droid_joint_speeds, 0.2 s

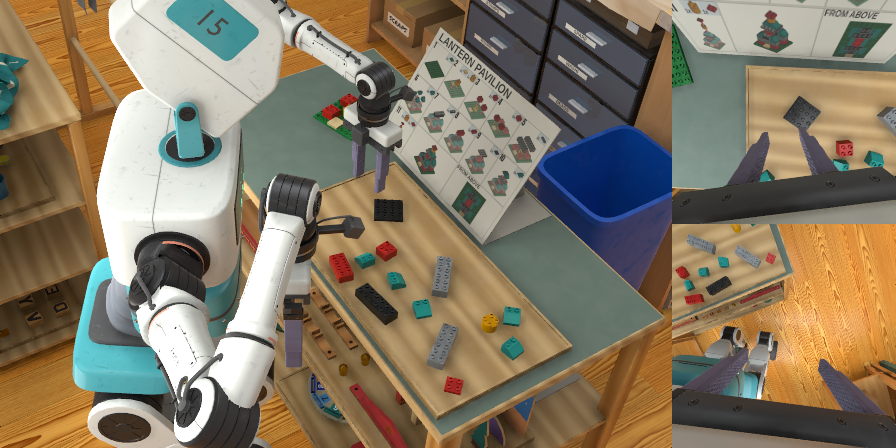R joints 132 68 -83 131 -45 111 -106, 240 -260 1064, 0 0 -100, 0 -100 0, 128. L joints 93 70 -96 117 89 -87 88, 396 323 837, 1 1 -100, 65 -76 0, 54. Torso joints 283. Base. Camera 251 -1136 2146, 4 71 -70, 100 -2 3

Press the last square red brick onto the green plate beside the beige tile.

[0.03, -0.03, 0.02, -0.05, 0.04, 0.04, 0.01, 0.00, 0.17, -0.69, -0.15, -0.10, 0.12, 0.06, 0.50, 0.58, -0.019, 0.000, 0.000, 0.00]
